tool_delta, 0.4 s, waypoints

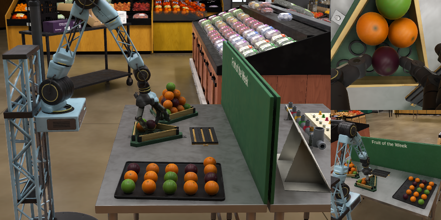R -82 765 2354, 14 99 10, 80 -17 58, 48, tips 0 -37 176, 30 95 176, 0 34 178, -30 94 176. Base. Camera 845, 0 28 96, 100 1 0

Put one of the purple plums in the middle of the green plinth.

R502497521500501500485t500506499i500500500m500491498r500500500 B500500500
